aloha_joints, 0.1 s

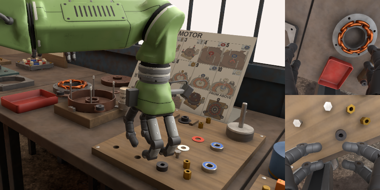R joints 23 -41 79 56 38 -115 123, 381 -323 36, -1 0 -100, -31 -95 0, 33, tips 18 -25 131, 18 24 131, -18 24 131, -18 -24 131. L joints 14 -8 68 46 129 135 -126, 512 303 124, 0 0 -100, 48 -88 0, 126, tips 18 74 147, 18 -74 147, -18 -74 147, -18 74 147. Torso joints 736. Base. Camera 17 -644 307, 69 66 -30, 70 -71 6
[0.239, -0.139, 1.191, 0.804, 2.260, 2.359, -2.193, 1.00, 0.018, 0.074, 0.147, 0.018, -0.074, 0.147, -0.018, -0.074, 0.147, -0.018, 0.074, 0.147, 0.400, -0.719, 1.374, 0.975, 0.667, -2.007, 2.148, 0.26, 0.018, -0.025, 0.131, 0.018, 0.024, 0.131, -0.018, 0.024, 0.131, -0.018, -0.024, 0.131, 0.736, 0.000, 0.000, 0.000]

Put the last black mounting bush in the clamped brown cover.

[0.237, -0.146, 1.197, 0.809, 2.257, 2.362, -2.193, 1.00, 0.018, 0.074, 0.147, 0.018, -0.074, 0.147, -0.018, -0.074, 0.147, -0.018, 0.074, 0.147, 0.405, -0.720, 1.374, 0.976, 0.669, -2.006, 2.143, 0.26, 0.019, -0.024, 0.131, 0.018, 0.024, 0.131, -0.018, 0.024, 0.131, -0.018, -0.025, 0.131, 0.736, 0.000, 0.001, 0.000]
